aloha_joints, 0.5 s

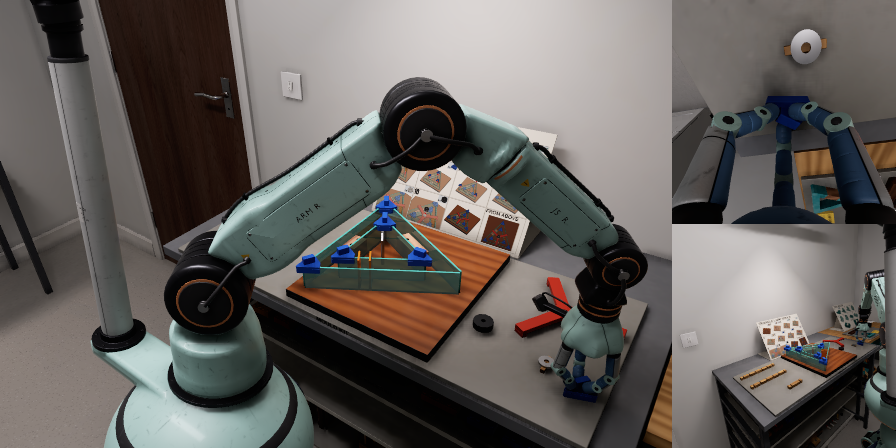R joints 53 43 86 8 47 -18, 332 -460 46, 0 0 -100, 77 -64 0, 13, tips 0 -15 147, 13 7 147, -13 7 147. Torso joints 291. Base. Camera -403 -551 756, 66 54 -52, 61 -79 -5
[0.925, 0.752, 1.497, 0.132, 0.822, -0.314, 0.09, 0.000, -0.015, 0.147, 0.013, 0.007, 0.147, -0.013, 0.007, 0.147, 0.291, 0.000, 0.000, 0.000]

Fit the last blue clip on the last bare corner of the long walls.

[0.924, 0.752, 1.497, 0.132, 0.822, -0.314, 0.00, 0.000, -0.010, 0.144, 0.005, 0.003, 0.142, -0.005, 0.003, 0.142, 0.291, 0.000, 0.000, 0.000]
